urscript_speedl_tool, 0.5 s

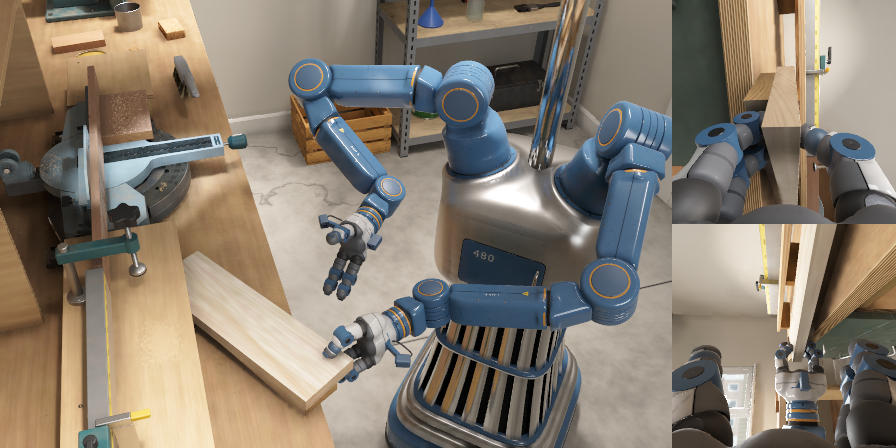R -3 899 972, -48 6 -88, 3 100 5, 115, tips 0 -72 116, 15 70 117, -15 70 117. L -4 951 785, -83 5 -55, -4 -100 -3, 19, tips 0 22 115, 16 -19 117, -15 -19 117. Camera 1808, 0 64 77, 100 0 0

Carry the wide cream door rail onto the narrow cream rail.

speedl(in_tool([0.000, 0.000, 0.000, 0.00, 0.00, 0.00]), a=5) # right
rq_move(1) # right
set_thumb([0.000, 0.000, 0.000]) # right
set_index([0.000, 0.000, 0.000]) # right
set_middle([0.000, 0.000, 0.000]) # right
speedl(in_tool([0.000, -0.001, 0.001, 0.00, 0.00, 0.01]), a=5) # left
rq_move(200) # left
set_thumb([0.000, 0.044, 0.022]) # left
set_index([-0.003, -0.041, 0.018]) # left
set_middle([-0.002, -0.038, 0.017]) # left
